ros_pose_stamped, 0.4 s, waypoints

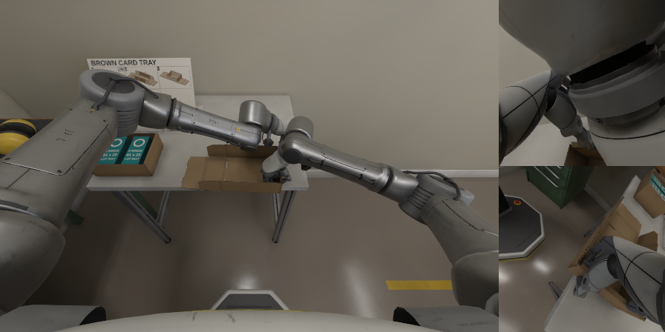R 533 -109 27, 3 -35 -94, -5 94 -35, 3, tips 17 37 121, 19 62 123, 7 50 68, -11 47 60. L 634 -170 104, 1 -29 -96, -34 90 -28, 74, tips 9 11 133, 16 -112 134, 7 -47 81, -11 -43 71. Base. Head 0 52. Camera 128 0 649, 61 0 -79, 0 -100 0
right_pose: {position: {x: 0.5335, y: -0.1094, z: 0.0269}, orientation: {x: -0.029, y: 0.984, z: -0.176, w: 0.008}}
right_gripper: {position: 0.0034}
right_thumb: {thumb_x: 0.0175, thumb_y: 0.0367, thumb_z: 0.1214}
right_index: {index_x: 0.0191, index_y: 0.0623, index_z: 0.1229}
right_middle: {middle_x: 0.0066, middle_y: 0.0503, middle_z: 0.0684}
right_ring: {ring_x: -0.0110, ring_y: 0.0469, ring_z: 0.0599}
left_pose: {position: {x: 0.6343, y: -0.1701, z: 0.1038}, orientation: {x: 0.171, y: -0.974, z: 0.146, w: 0.023}}
left_gripper: {position: 0.0740}
left_thumb: {thumb_x: 0.0087, thumb_y: 0.0106, thumb_z: 0.1328}
left_index: {index_x: 0.0164, index_y: -0.1121, index_z: 0.1343}
left_middle: {middle_x: 0.0065, middle_y: -0.0473, middle_z: 0.0805}
left_ring: {ring_x: -0.0111, ring_y: -0.0434, ring_z: 0.0712}
base: {forward: 0.0000, left: 0.0000, turn_left: 0.000}
head: {pan: 0.002, tilt: 0.908}

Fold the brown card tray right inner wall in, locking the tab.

right_pose: {position: {x: 0.5342, y: -0.1099, z: 0.0267}, orientation: {x: -0.029, y: 0.984, z: -0.174, w: 0.008}}
right_gripper: {position: 0.0091}
right_thumb: {thumb_x: 0.0168, thumb_y: 0.0309, thumb_z: 0.1214}
right_index: {index_x: 0.0186, index_y: 0.0697, index_z: 0.1231}
right_middle: {middle_x: 0.0069, middle_y: 0.0494, middle_z: 0.0709}
right_ring: {ring_x: -0.0110, ring_y: 0.0459, ring_z: 0.0619}
left_pose: {position: {x: 0.6348, y: -0.1705, z: 0.0908}, orientation: {x: 0.169, y: -0.971, z: 0.166, w: 0.022}}
left_gripper: {position: 0.0736}
left_thumb: {thumb_x: 0.0093, thumb_y: 0.0093, thumb_z: 0.1332}
left_index: {index_x: 0.0163, index_y: -0.1116, index_z: 0.1348}
left_middle: {middle_x: 0.0071, middle_y: -0.0466, middle_z: 0.0808}
base: {forward: 0.0000, left: 0.0001, turn_left: 0.000}
